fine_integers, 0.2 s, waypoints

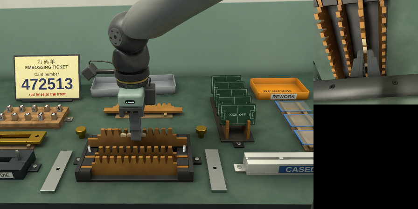R 373 340 864, 0 0 -100, 100 0 0, 5. Camera -205 260 1239, 88 5 -47, 4 -100 -3
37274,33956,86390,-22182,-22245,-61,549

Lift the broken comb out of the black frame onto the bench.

38039,33925,89380,-22187,-22232,-46,0
